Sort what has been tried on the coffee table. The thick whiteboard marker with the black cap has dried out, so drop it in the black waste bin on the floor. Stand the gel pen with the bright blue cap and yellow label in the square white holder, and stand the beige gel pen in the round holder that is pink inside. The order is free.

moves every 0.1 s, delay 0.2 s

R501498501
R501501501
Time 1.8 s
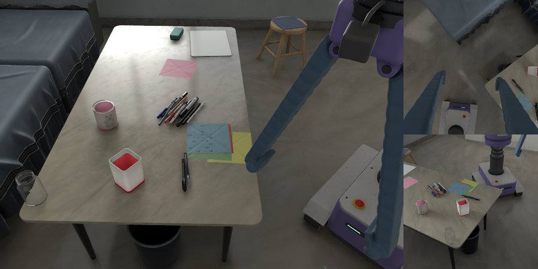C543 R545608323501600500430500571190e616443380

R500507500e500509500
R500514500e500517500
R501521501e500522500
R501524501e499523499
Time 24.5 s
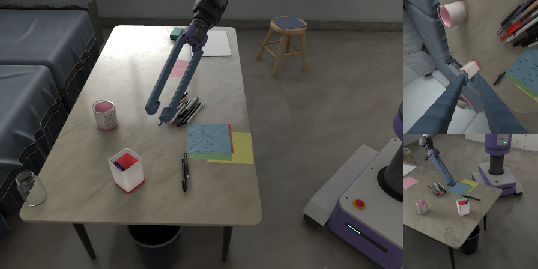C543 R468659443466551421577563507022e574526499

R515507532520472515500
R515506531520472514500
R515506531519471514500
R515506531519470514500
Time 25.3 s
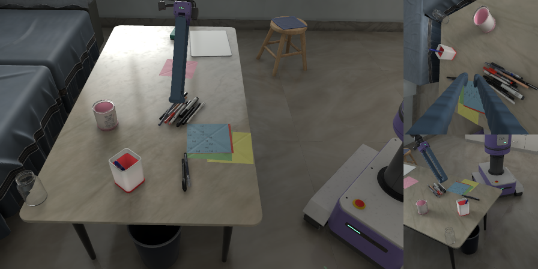C543 R481666472494583444503556583022e574523498

R516506534518468509500
R517509537519467508500
R518511539519467507500
R519517542519467506500
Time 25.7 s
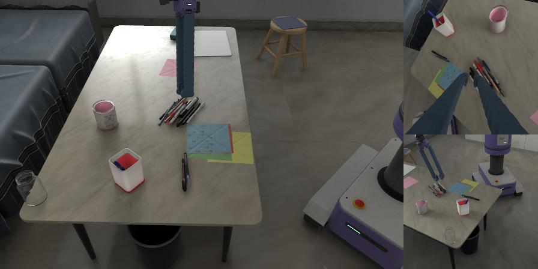C543 R487669488500594466454531584022e575515493

R519522542518469504500
R518525538514477502500
R516526533510485501500
R513524525
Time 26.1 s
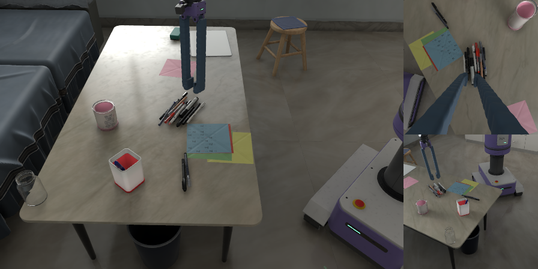C543 R495677506501600491417506556022e577507489

R509517516502498500500
R504509509
hold
hold
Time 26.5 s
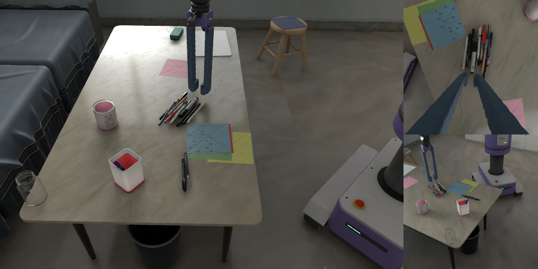C543 R500687518500600499410501544022e576509492

hold
R500506501
R500513502501500500500
R499514501
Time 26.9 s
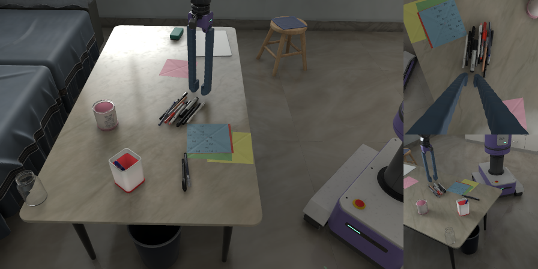C543 R500688518500600500410501544022e576510493

R498508498
R497505494
R495502489
R493499486
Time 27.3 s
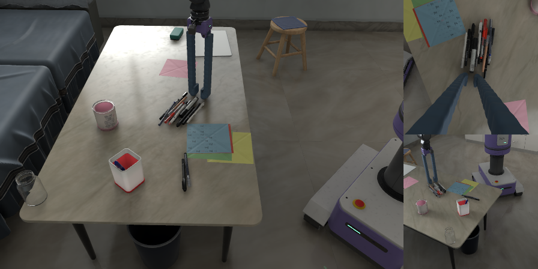C543 R499693519501600500410500544022e575514492

R493500486
R496500491500501501487
hold
hold
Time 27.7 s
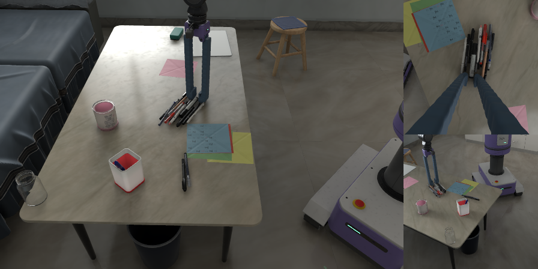C543 R497694513501600500410500544022e573515489

R500500500
hold
R500499500500500500500
hold
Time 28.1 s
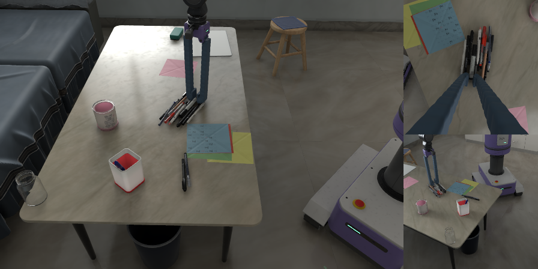C543 R497694512500600500411500545015e573515489

R500496501
R501491502
R503480505
R504473507
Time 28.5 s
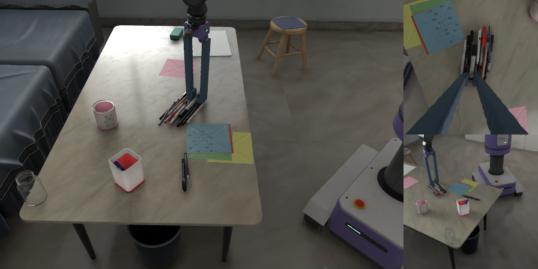C543 R497694512500600500411500545015e573515489

R503479505
hold
hold
hold
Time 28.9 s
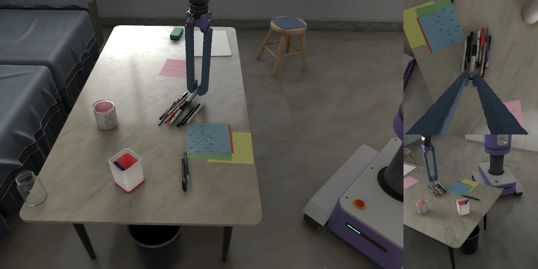C543 R498685514499600500411499545015e576508489

R511496496500499500500
R524494491500497500500
R537489485500496501500
R546489481500496500500
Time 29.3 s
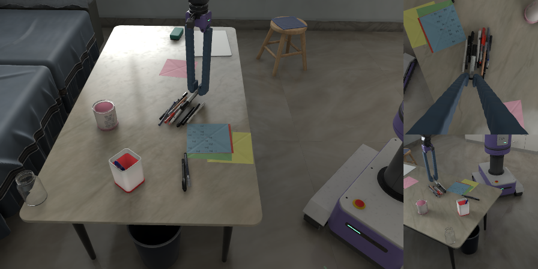C543 R498685514500600500411500545015e576507489

R552489479499495498500
R553490479499495497500
R555491478499494497500
R555493477499494497500
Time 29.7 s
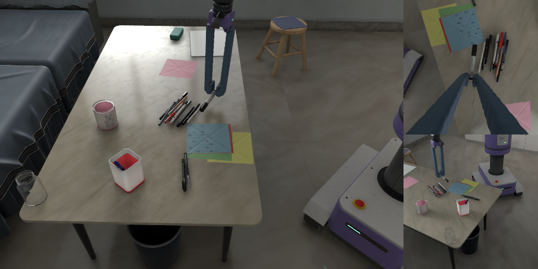C543 R515681508497600501408497539015e584489486

R554497477499495497500
R553501476499495497500
R552507475499495498500
R550514474499496499500
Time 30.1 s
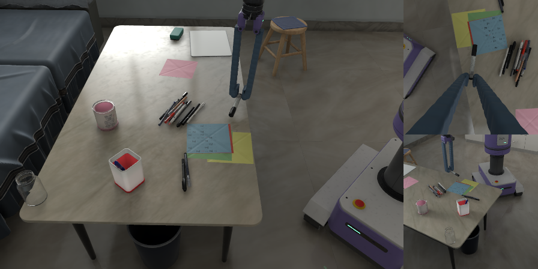C543 R542678497498600501405498531015e591476482

R543525473500498501500
R536534472500499502500
R526542472500501504500
R516546475501504507500
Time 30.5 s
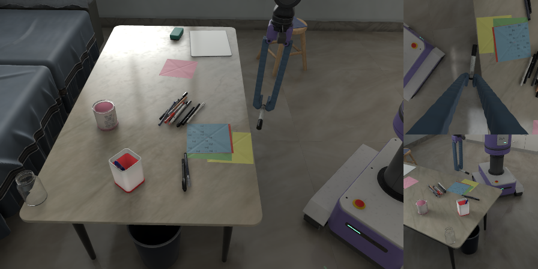C543 R563685486497600501403497525015e592474478

R507548474501507509500
R499548476500508511500
R492545477498509512500
R486541478497511513500
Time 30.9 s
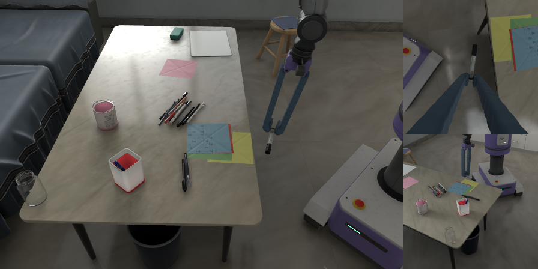C543 R571705475488599504406488530015e579492472

R482537479496513515500
R478536479494515516500
R474533480493516517500
R471529480491516517500
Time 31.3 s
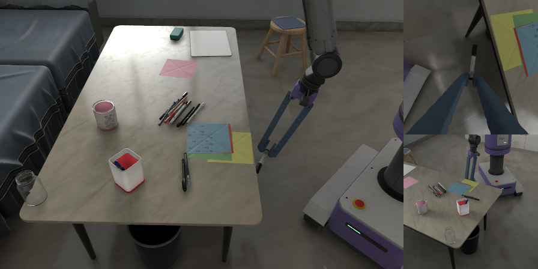C543 R566724465471596504415473546015e567518465

R469525481490516517500
R466521482489515518500
R466517483489513517500
R468514483489511516500
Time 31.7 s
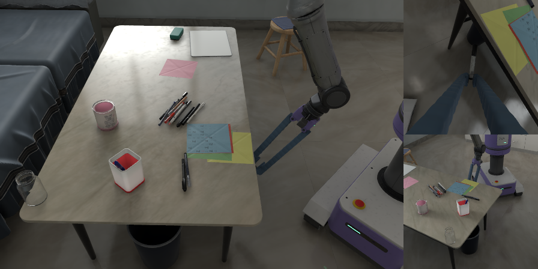C543 R556736458454589504434463565015e561546456

R475509487491508512500
R487504494494504507500
R496500498
hold
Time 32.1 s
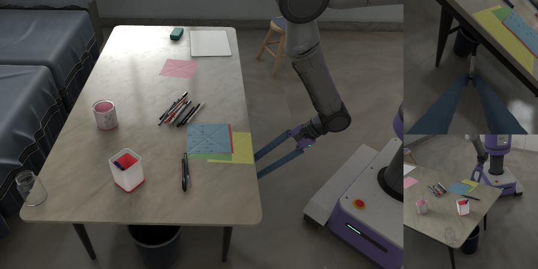C543 R542744450435576502458462583015e561568450

hold
hold
R487501495496503504500
R473504489492507508500
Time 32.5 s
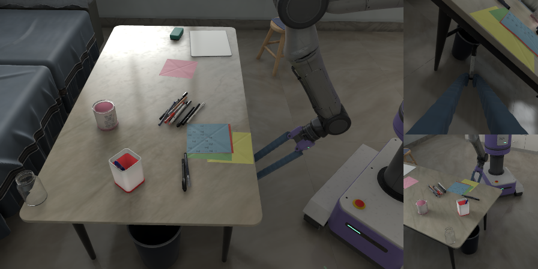C543 R541745450433574500460463584015e561570451

R462506484489509512500
R455505481487509515500
R451504480485508516500
R451502480485507516500
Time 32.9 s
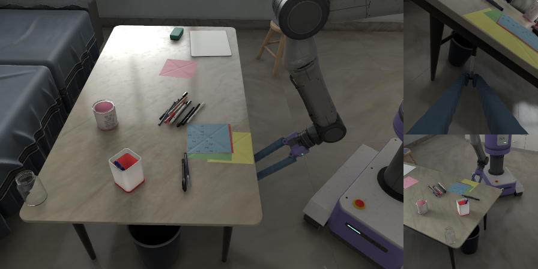C543 R530747446426567499470469590015e562577446

R451499480485505516500
R450496479484505515500
R450494480485504514500
R450492480487502513500
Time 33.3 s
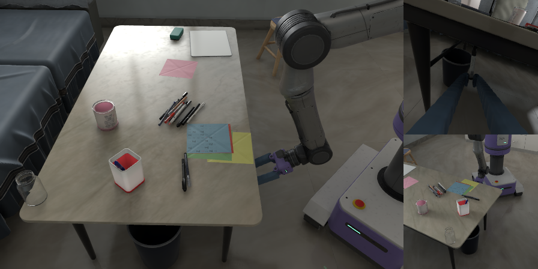C543 R512749438414551496485483597015e565595440

R450492480490500511500
R451493481494499508500
R457495484498499505500
R463497487501498503500
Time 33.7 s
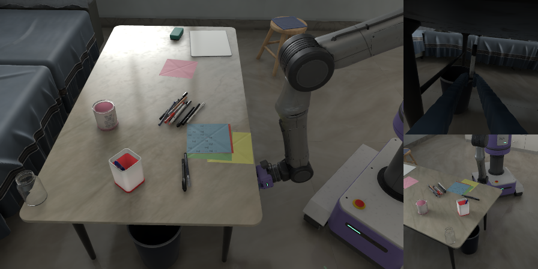C543 R487747427405529491491502600015e570608435

R471498490503498501500
R479498493504498500500
R489498496
R496498499
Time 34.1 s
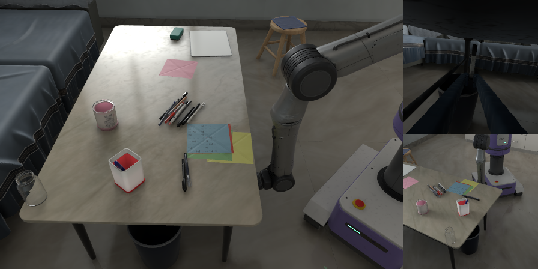C543 R472746422403523489489503599015e572613433

R499498500
hold
R500498500500500500517
hold
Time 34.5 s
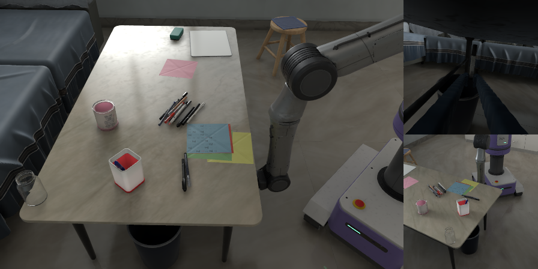C543 R468746420404524488488500599015e572612433

hold
hold
hold
hold
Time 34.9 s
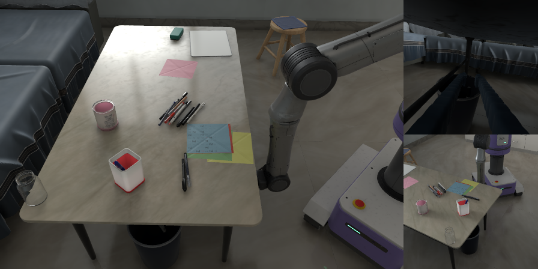C543 R468746420404524488488500599032e572612433

R503499501
R515498504499501500500
R529498508498501499500
R545499512498501497500
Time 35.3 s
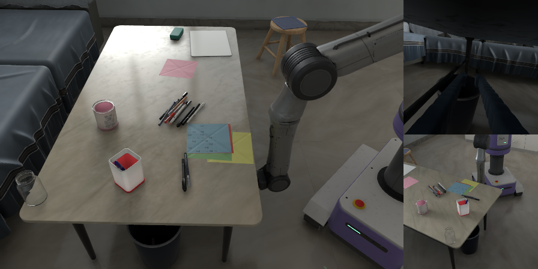C543 R468746420404524488488500599032e572612433

R558500515499502494500
R565499517499502490500
R566498518499502487500
R568497519500502483500
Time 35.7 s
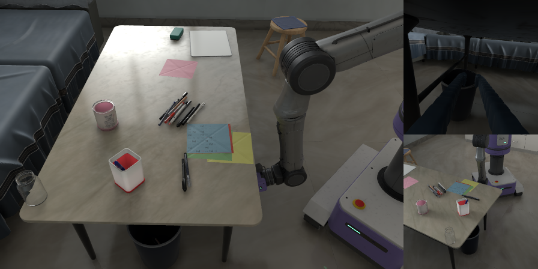C543 R487746425405530490490502599032e570607434

R567495519501503481500
R566490519501503478500
R563486519501503477500
R556482518501502478500
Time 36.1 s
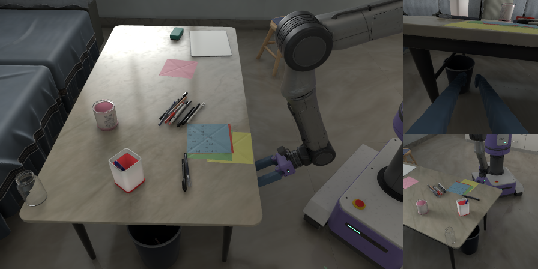C543 R512745432413549492494504600032e564590438

R549480516502502478500
R544478515502502479500
R539474514501502480500
R533472515501501482500
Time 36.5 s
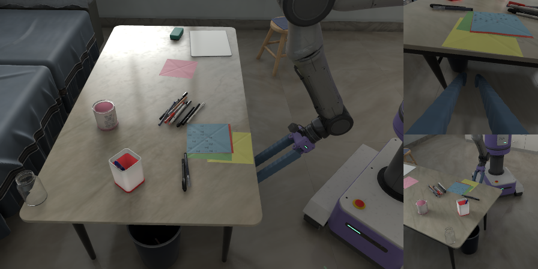C543 R540738441435576497499503600032e561561443

R528469514501500482500
R523467513501500483500
R521463513501501484500
R516460514501501484500
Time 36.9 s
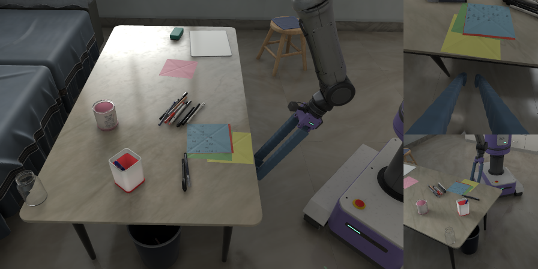C543 R553728446453588499501501600032e563530448

R512458514501500484500
R507455515500500485500
R502451516500500485500
R493448518500501486500
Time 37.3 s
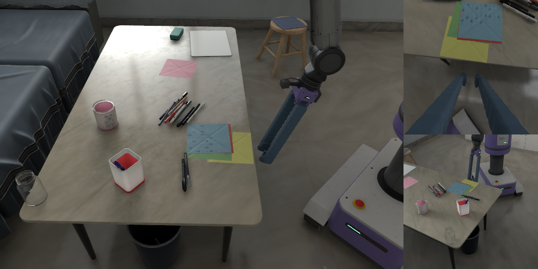C543 R562710453476597501501500600032e573500453

R482447519499503488540
R467453521499506490540
R452461523499509493540
R441473525501511497540
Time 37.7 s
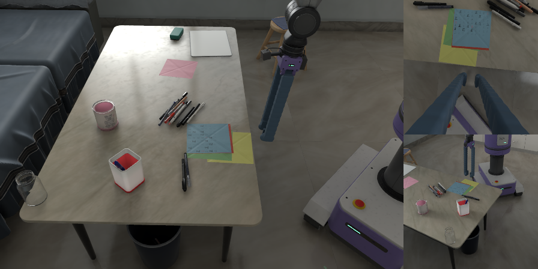C543 R561692459492600501503500600032e586477458

R436483523502512500540
R433491522502513501540
R432496522503514502540
R433499522503514502540
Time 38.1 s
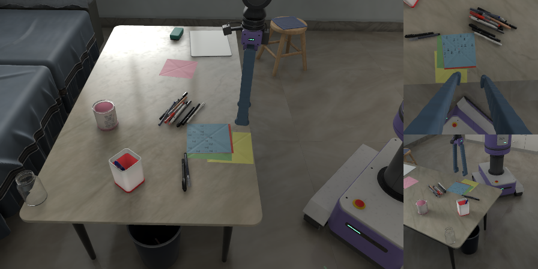C543 R535677469501600500519500598088e587477463

R435501520503514502540
R440504519503513502540
R445506517503511502537
R450509515502510502500
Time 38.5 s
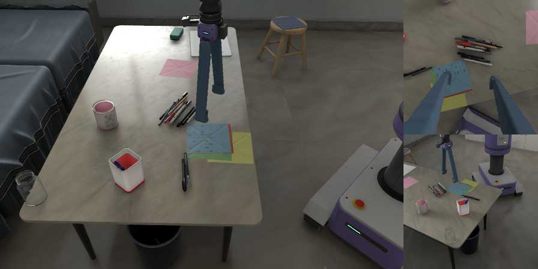C543 R510676477503600502537497593146e577493465

R456514513502509502500
R462518510502507502500
R467521508502505502500
R474523506501503502500
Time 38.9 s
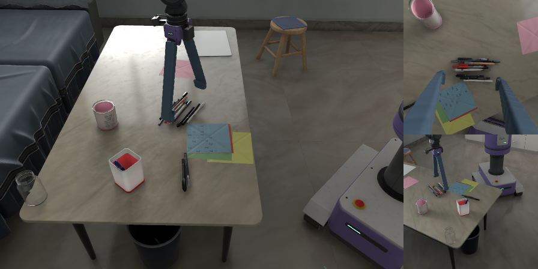C543 R484681484506600505553493584190e568515467

R481523503
R490513502
R496503501501500502500
hold
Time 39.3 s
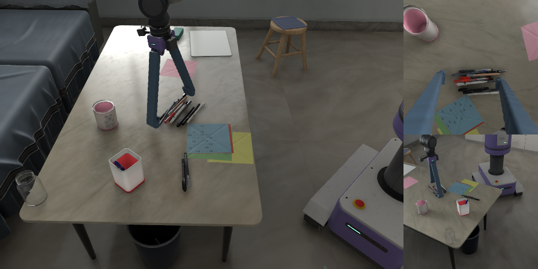C543 R473691487506600506558492581190e563538468

hold
R501504500500500501500
R500508501
R501508502
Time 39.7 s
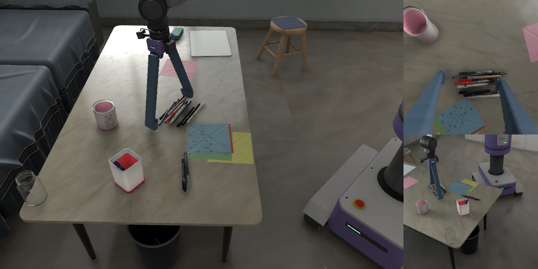C543 R472692487505600506558492581190e563538467

R502504504
R504501506
R505500509
R507500512
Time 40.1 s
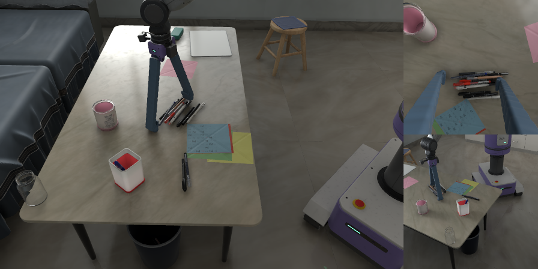C543 R472695487504600506558492581190e563539468

R507499513
R508499513
R508499514
R507498514
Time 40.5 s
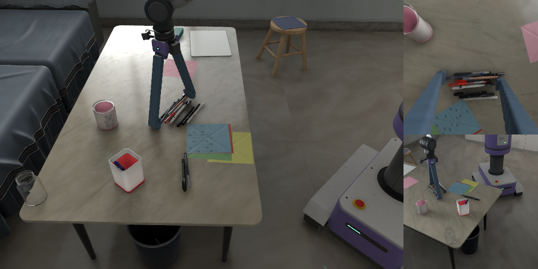C543 R475695491504600506558493581190e564536471

R507498513
R506498510
R505498508
hold
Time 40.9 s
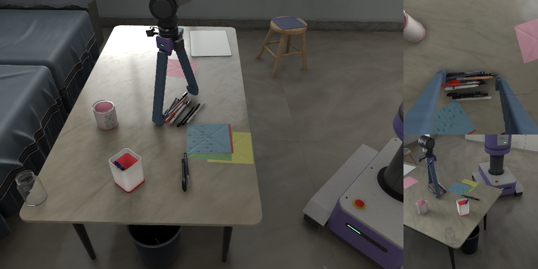C543 R477695497504600506558493581190e565534474

hold
hold
hold
R500499499499502501500
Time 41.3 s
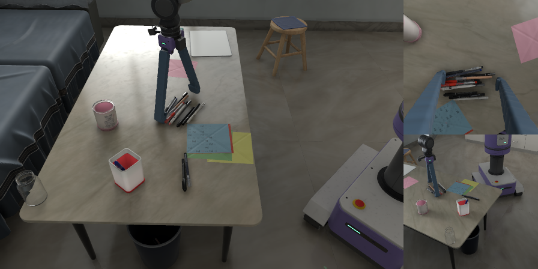C543 R479695499504600506558493581190e565533475

R499499498498503501500
R499499498498502501500
R499501497498501502500
R499503497497500503500
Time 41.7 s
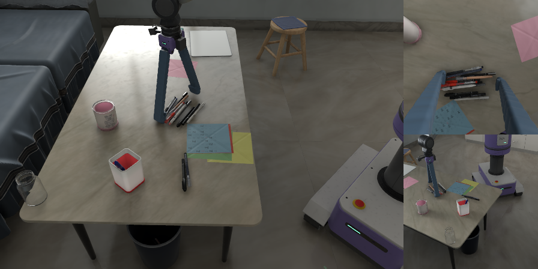C543 R478695499504600505560494580190e565533476

R499504497496500503500
R493503491497499502500
R487500486499497501460
R489499488500498500460
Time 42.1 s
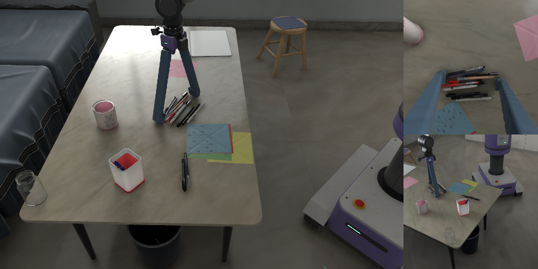C543 R478697498500600501561499580190e566531478

R495498495500499500460
R500499501500500500471
R502501502
R502501502
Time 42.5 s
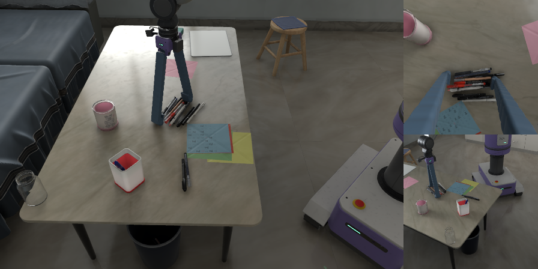C543 R474696493500600500558500581155e565535475

R502500501
R502496501
R502489501
R501477501
